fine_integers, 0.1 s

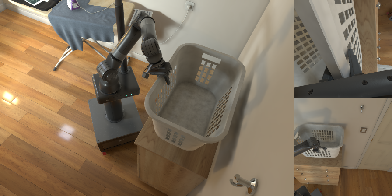R 447 258 1255, 30 32 -90, -63 -64 -44, 25. Camera 1045 -76 2101, -52 20 -83, 32 95 3
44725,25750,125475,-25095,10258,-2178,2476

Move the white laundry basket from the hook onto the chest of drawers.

43585,27795,122528,-24799,10026,-2241,0
